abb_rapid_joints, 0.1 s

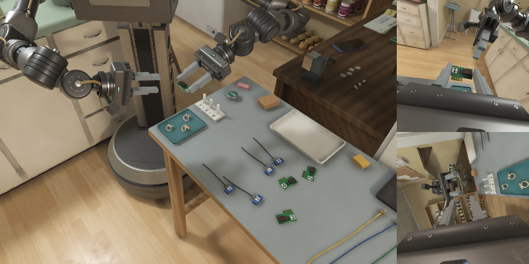R joints 70 0 -64 66 -61 33 -52, 478 184 1025, -46 85 -27, 15 -22 -96, 32. L joints -1 64 5 135 -42 -2 -105, 456 273 1015, 60 -72 -34, -76 -64 2, 49. Torso joints 720. Camera 1165 385 1572, -68 -8 -73, -10 99 -1
T_ROB_R: MoveAbsJ [70.4,0.1,-64.5,66.4,-61.2,33.3,-51.9], vmax, fine, tool0;
T_ROB_R: g_MoveTo 32.0;
T_ROB_L: MoveAbsJ [-0.7,63.7,4.7,134.6,-41.9,-1.8,-104.9], vmax, fine, tool0;
T_ROB_L: g_MoveTo 49.0;
Set_torso [719.5];

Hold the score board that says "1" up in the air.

T_ROB_R: MoveAbsJ [71.2,-1.7,-65.8,62.2,-61.6,36.6,-52.8], vmax, fine, tool0;
T_ROB_L: MoveAbsJ [8.2,61.5,-3.0,132.8,-45.0,2.9,-107.6], vmax, fine, tool0;
T_ROB_L: g_MoveTo 39.6;
